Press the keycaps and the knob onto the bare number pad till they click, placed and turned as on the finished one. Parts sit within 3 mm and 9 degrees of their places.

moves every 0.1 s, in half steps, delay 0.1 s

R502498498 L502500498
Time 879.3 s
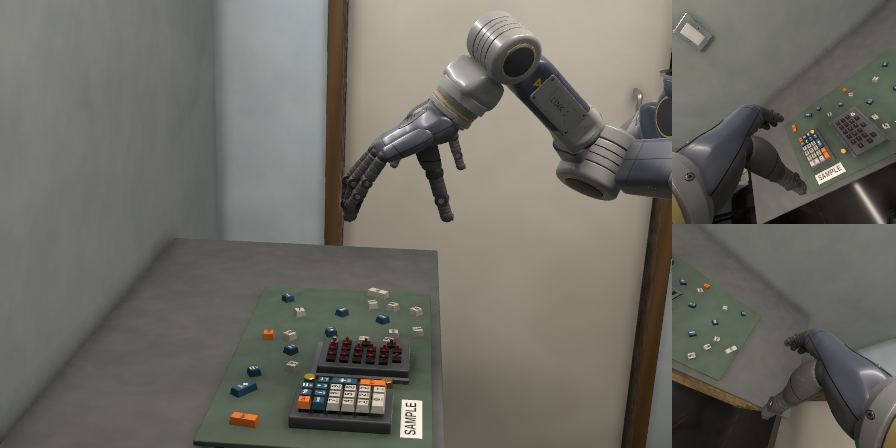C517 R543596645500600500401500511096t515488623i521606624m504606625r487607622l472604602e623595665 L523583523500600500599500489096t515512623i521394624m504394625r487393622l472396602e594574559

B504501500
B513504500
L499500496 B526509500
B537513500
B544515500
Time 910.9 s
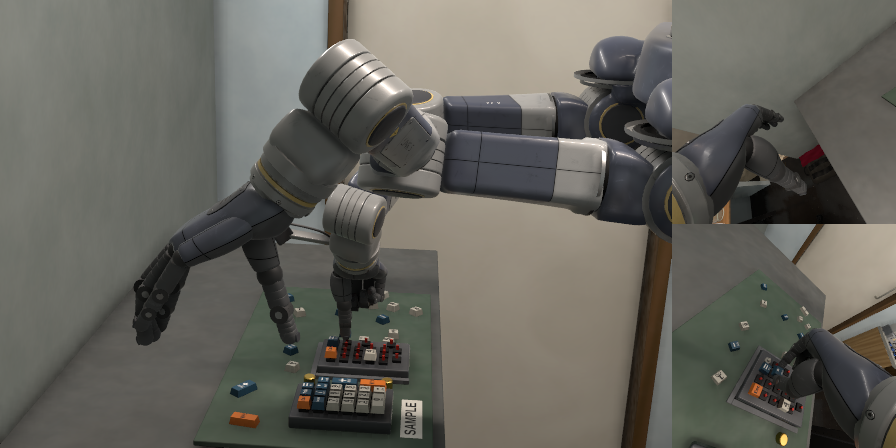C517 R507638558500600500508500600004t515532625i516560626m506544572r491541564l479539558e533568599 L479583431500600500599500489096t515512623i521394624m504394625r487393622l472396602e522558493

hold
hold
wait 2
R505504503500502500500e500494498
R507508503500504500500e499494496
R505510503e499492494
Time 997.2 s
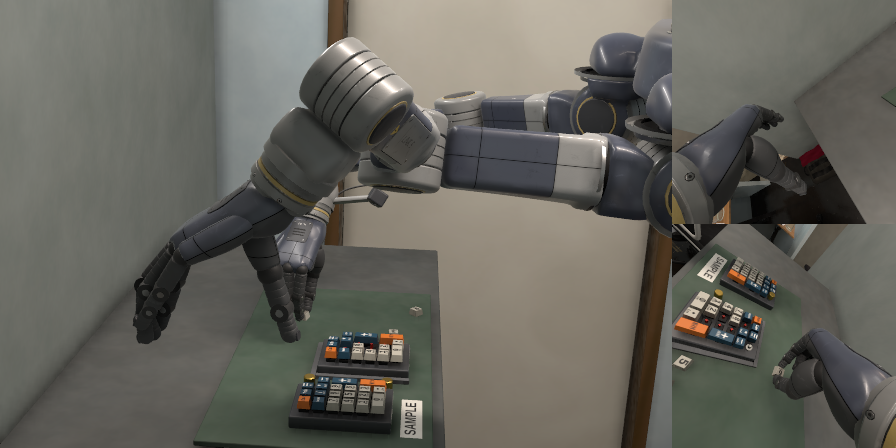C517 R493637573499600500478500403004t515532624i516559626m506544572r490540564l479540558e556578644 L479583432500600500599500489096t515512623i521394624m504394625r487393622l472396602e522557494

R540498475500418500500e462506456
R542500476500418500500e459500451
R542500476500420500500e458496447
R542500476500420500500e460494444
R540500476502418500500e458494436
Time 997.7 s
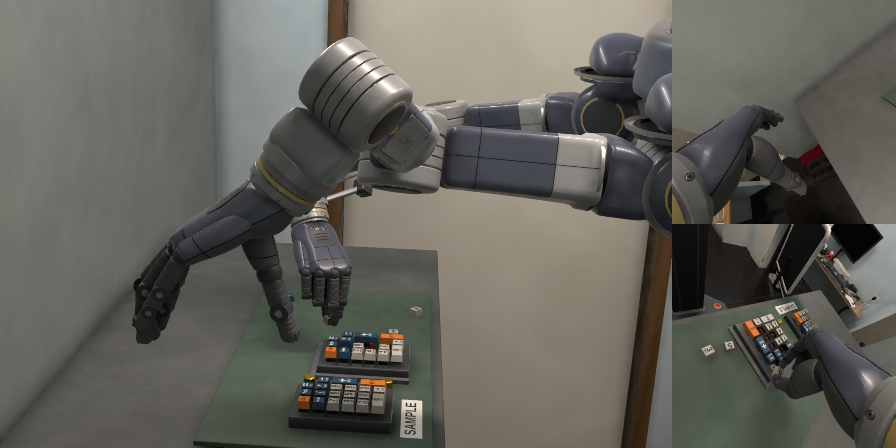C517 R504637566500600500552500414004t515532624i516559626m506544572r490540564l479540558e546578631 L479583431500600500599500489096t515512623i521394624m504394625r487393622l472396602e522557494

R540498476502418500500e460490434
R542498476500420500500e467488439
R541500478500424500500e474492444
R533502482502436500500e479492449
R526502485500450500500e485496460
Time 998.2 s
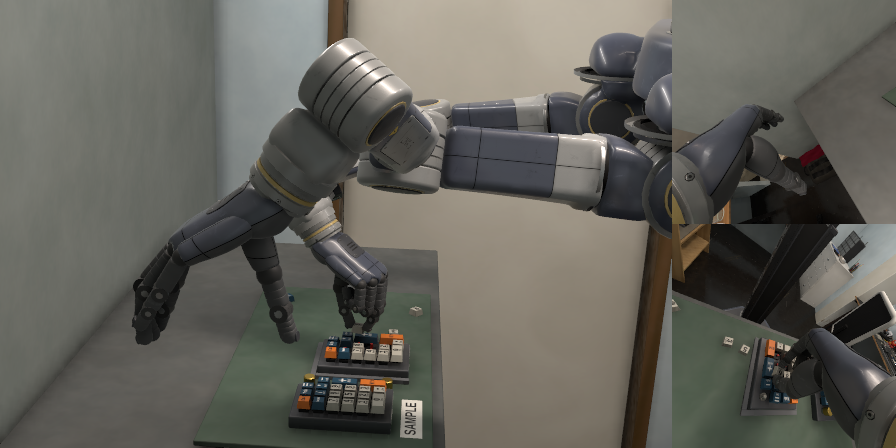C517 R514637559500600500596500472004t515532624i516559626m506544572r490540564l479540558e538575616 L479583431500600500599500489096t515512623i521394624m504394625r487393622l472396602e522557494

R517502493500470500500e492496477
R510504498500488500500
R504502501500496500500
hold
R502500502
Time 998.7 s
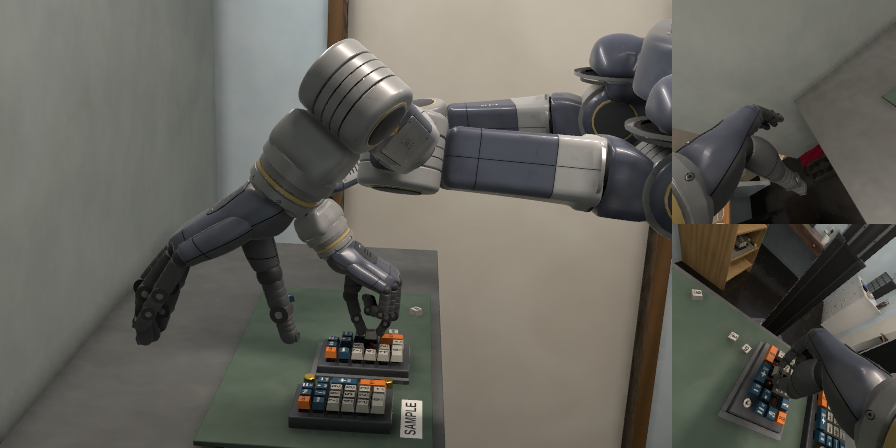C517 R517638558500600500600500492004t515532624i516559626m506544572r490540564l479540558e537575613 L479583431500600500599500489096t515512623i521394624m504394625r487393622l472396602e522557494

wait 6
R502500502
hold
hold
hold
R504504501500504500500
R507508503500506500500
R505510503500506500500
